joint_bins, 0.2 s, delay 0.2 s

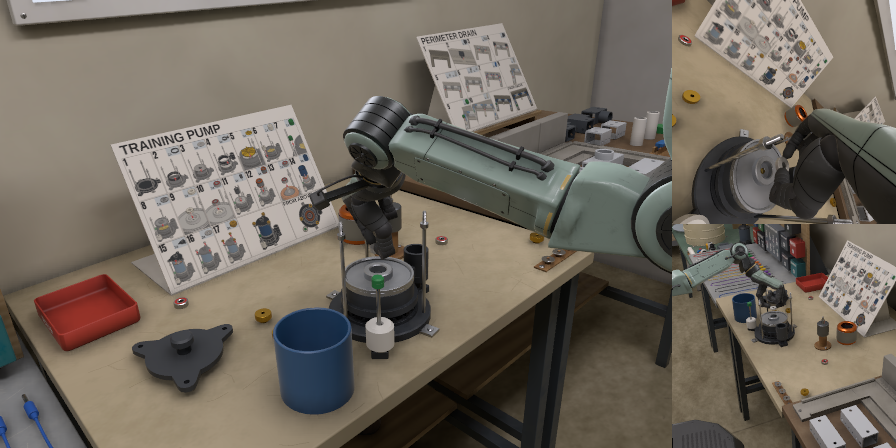R joints -21 -9 112 -34 -79 32, 486 36 122, -6 -25 -97, 96 -29 2, 9, tips 22 35 129, 24 74 131, 8 54 76, -14 52 67. Torso joints 820. Base. Camera -148 509 516, 78 -48 -40, -55 -83 -6

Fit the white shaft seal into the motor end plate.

128 128 125 128 130 129 0 128 127 129 128 129 129 128 128 127 128 128 128 128 128 128 128
